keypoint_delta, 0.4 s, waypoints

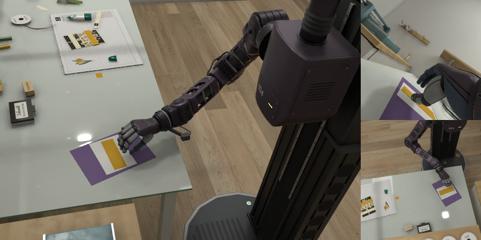R -69 879 800, -57 71 -41, -57 -71 -42, 23, tips 13 21 105, 18 57 105, 4 57 105, -11 58 102, -23 59 92. Camera 1664, 6 68 73, 100 -9 0

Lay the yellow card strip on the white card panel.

R528457521497496497502503501i500501500m500499500r500500500l500500500
